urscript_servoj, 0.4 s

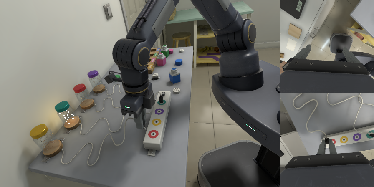R joints -26 45 -1 83 -22 58 77, 519 -16 930, 9 1 -100, -63 -78 -7, 12. L joints 7 -6 -1 104 -20 80 -5, 334 339 1073, 0 0 -100, 0 -100 0, 110. Torso joints 484. Base. Camera 542 347 1296, -9 -81 -58, -95 24 -19
servoj([-0.4599, 0.7854, -0.0174, 1.4426, -0.3905, 1.0137, 1.3389]) # right
rq_move(228) # right
servoj([0.1276, -0.1012, -0.0118, 1.8103, -0.3528, 1.3945, -0.0832]) # left
rq_move(0) # left
set_torso([0.484])
set_base([0.000, 0.000, 0.0000])

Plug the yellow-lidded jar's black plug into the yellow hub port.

servoj([-0.7244, 0.6593, -0.1951, 1.7424, -0.6860, 0.8508, 1.6172]) # right
rq_move(255) # right
set_base([0.000, 0.000, 0.0005])
